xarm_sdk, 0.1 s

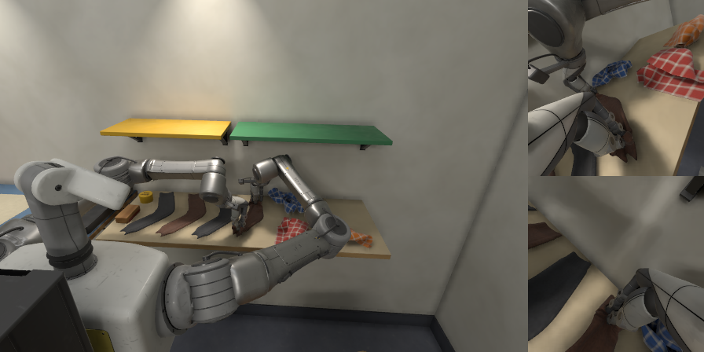R 716 -276 32, 9 2 -100, 97 22 9, 0, tips 17 41 136, 26 53 135, 8 54 136, -11 51 132. L 526 -233 27, 2 -1 -100, -88 47 -3, 0, tips 17 -42 135, 26 -54 136, 9 -55 136, -11 -52 132. Base. Camera -303 -360 622, 91 4 -42, 5 -100 2
right.set_servo_cartesian([715.8, -276.0, 31.6, 174.7, 0.2, 102.8])
right.set_gripper_position(0)
right.move_thumb(16.9, 41.2, 135.5)
right.move_index(26.3, 52.6, 135.3)
right.move_middle(8.3, 53.9, 135.9)
right.move_ring(-11.1, 51.5, 131.6)
left.set_servo_cartesian([526.1, -233.5, 27.5, -178.5, -0.1, -117.8])
left.set_gripper_position(0)
left.move_thumb(17.0, -41.5, 135.1)
left.move_index(26.3, -53.6, 135.6)
left.move_middle(8.8, -54.8, 135.8)
left.move_ring(-11.0, -51.5, 131.6)
base.move(0.0, 0.0, 0.0)

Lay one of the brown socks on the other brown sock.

right.set_servo_cartesian([715.2, -274.1, 42.6, 170.2, 0.1, 102.1])
right.move_thumb(22.5, 82.4, 115.0)
right.move_index(18.4, 31.4, 124.5)
right.move_middle(5.5, 41.8, 129.3)
right.move_ring(-11.1, 51.9, 131.6)
left.set_servo_cartesian([525.1, -231.2, 46.5, -179.1, 0.0, -117.8])
left.move_thumb(22.6, -81.4, 115.2)
left.move_index(18.4, -31.2, 124.5)
left.move_middle(5.9, -43.2, 129.5)
left.move_ring(-11.1, -51.9, 131.6)
base.move(0.0, 0.2, 0.0)
